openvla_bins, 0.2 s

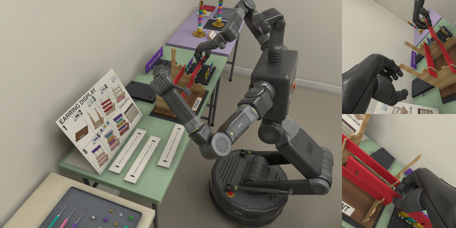R 162 -281 1474, -13 72 69, -95 -28 11, 1, tips 16 39 125, 21 56 125, 4 55 125, -12 53 122, -28 53 110. L -44 -139 1201, -26 29 92, -23 91 -35, 30, tips 15 -24 125, 21 -69 125, 4 -69 125, -12 -69 121, -28 -72 109. Base. Camera 977, 0 -75 -66

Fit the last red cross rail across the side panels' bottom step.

123 158 105 127 130 126 1 128 128 128 128 128 128 128 128 128 128 128 128 128 128 128 128 128 128 128 128 128 80 128 128 128 128 128 128 128 128 128 128 128 128 128 128 128 128 128 128
